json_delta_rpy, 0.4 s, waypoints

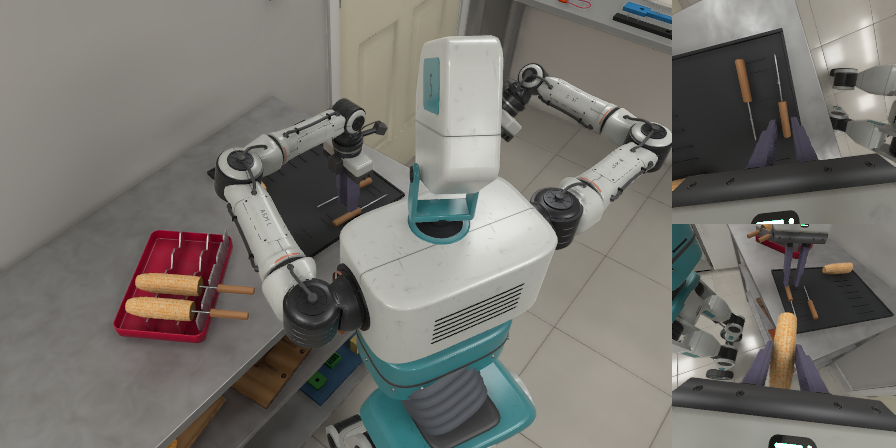R 439 -303 122, 6 71 -70, 100 -9 -1, 39. L 466 -25 66, 0 0 -100, -98 -20 0, 26. Base. Camera -488 435 1134, 62 -28 -73, -42 -91 -2

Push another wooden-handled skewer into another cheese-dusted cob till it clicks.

{"right": {"rotation": {"roll": 0.0, "pitch": -0.1, "yaw": 0.0}, "grip": 0.27}, "left": {"position": {"x": -2.9, "y": 8.3, "z": -0.8}, "rotation": {"roll": 0.0, "pitch": -0.1, "yaw": 0.1}}, "base": {"forward": 0.0, "left": 0.1, "turn_left": 0.0}}
